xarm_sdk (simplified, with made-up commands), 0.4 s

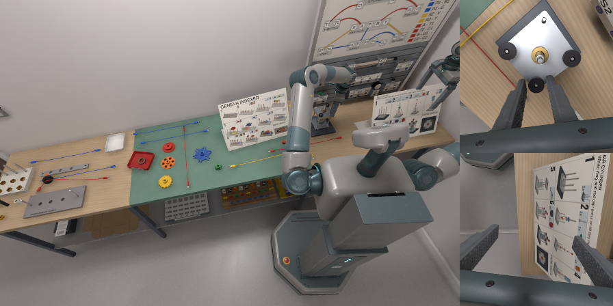R 487 -464 345, 0 0 -100, 100 1 0, 128. L 604 -95 155, 0 0 -100, 94 -35 -1, 35. Base. Camera -381 449 1192, 58 6 -82, -1 -100 -8
right.set_servo_cartesian([487.3, -464.5, 345.1, -179.9, -0.1, 90.4])
right.set_gripper_position(847)
left.set_servo_cartesian([603.9, -95.1, 155.3, -179.7, 0.0, 69.3])
left.set_gripper_position(229)
base.move(0.0, 0.0, 0.0)

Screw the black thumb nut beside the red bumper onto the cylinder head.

right.set_servo_cartesian([486.9, -464.7, 345.1, -179.9, -0.1, 90.4])
left.set_servo_cartesian([604.0, -95.0, 155.5, -179.7, -0.1, 69.2])
left.set_gripper_position(0)
